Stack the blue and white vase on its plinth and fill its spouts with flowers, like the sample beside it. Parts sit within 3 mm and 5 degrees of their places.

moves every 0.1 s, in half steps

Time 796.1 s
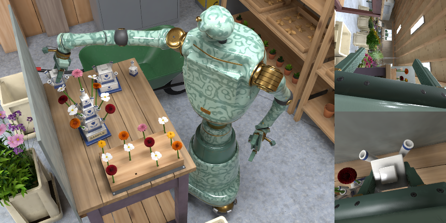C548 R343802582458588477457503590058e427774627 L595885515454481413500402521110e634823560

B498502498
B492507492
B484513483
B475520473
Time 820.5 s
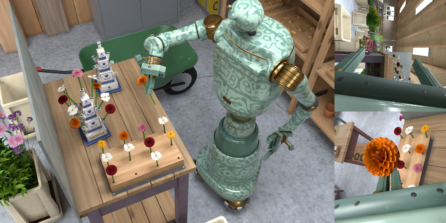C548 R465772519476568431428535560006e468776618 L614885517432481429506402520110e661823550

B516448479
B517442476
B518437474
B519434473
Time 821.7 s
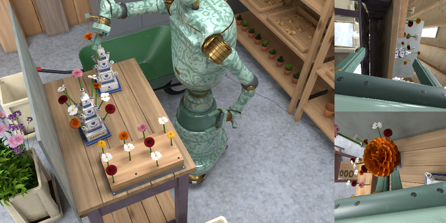C548 R392772602462568437442536574006e419776695 L538884568418481445510402519110e594823588

B508472489
B506481493
hold
hold
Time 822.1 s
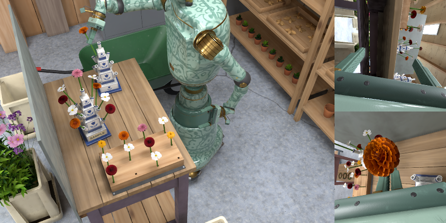C548 R386772612461568438444536575006e415776704 L530884575417481447510402519110e587823594

hold
hold
hold
hold
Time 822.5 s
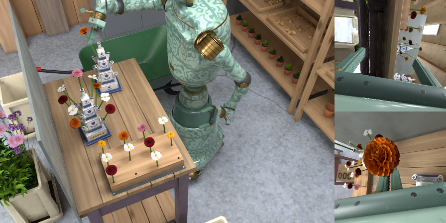C548 R387772611461568438444535575006e415776704 L531885574417481447510402518110e587823593

hold
hold
hold
hold
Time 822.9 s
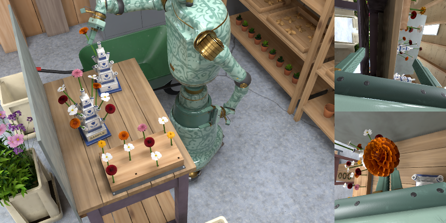C548 R386772611461568438444535575006e415776704 L531885574417481447510402518110e587823593

R486506521501498498500
R470514542501496498500
R456526565499494496500
R449536577499490496500
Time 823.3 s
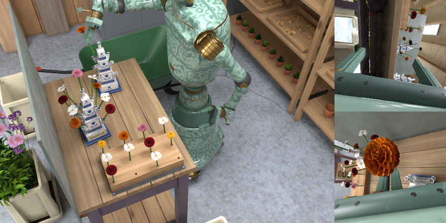C548 R382774617463569438443536574006e416779710 L531885574417481447510402518110e587823593

R450544582498488495500
R452552581497488497500
R457560578496488499500
R462568571494486498500e531542543
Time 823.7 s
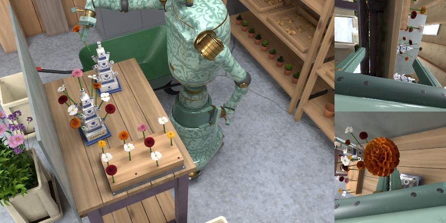C548 R371786636471569433437540567006e422785724 L531885574417481447510402518110e587823593

R468578561492486497500
R477586547492486497500
R489586524494486500500
R501582504494486500500
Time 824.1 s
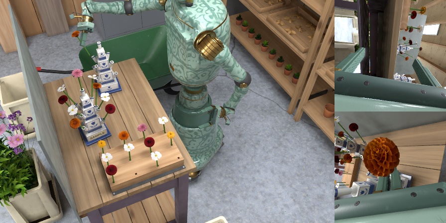C548 R366804646480565427431544558006e429795729 L531885574417481447510402518110e587823593

R508566488
R509546482498496499500
R507524487
hold
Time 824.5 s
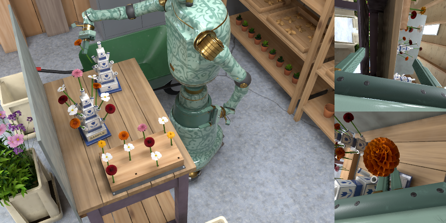C548 R368814643484563424429546553006e431800727 L531885574417481447510402518110e587823593

hold
hold
hold
R502508488503500499500
R503518480
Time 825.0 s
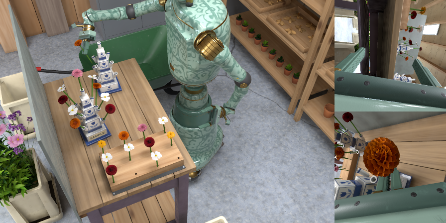C548 R368815642484564425429546554006e431800727 L531885574417481447510402518110e587823593

R506522483
R509520493
R512522496
R515528495
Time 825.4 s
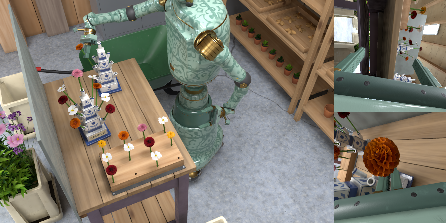C548 R370820640484564425429546554006e432803726 L531885574417481447510402518110e587823593

R515530493
R513528492
R508516494
R504506499
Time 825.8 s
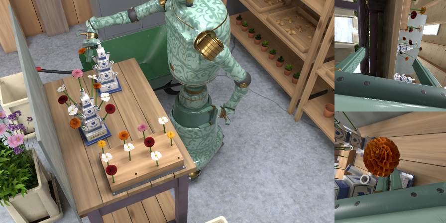C548 R372825638485564425429546554006e434806726 L531885574417481447510402518110e587823593

hold
hold
R500498500500500500517
hold
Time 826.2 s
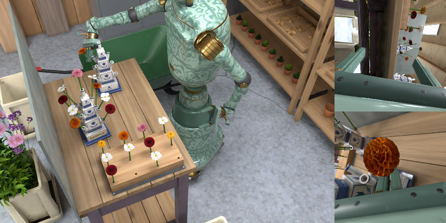C548 R372825638485564425429546554017e434806726 L531885574417481447510402518110e587823593

hold
hold
R501498503
R503486516
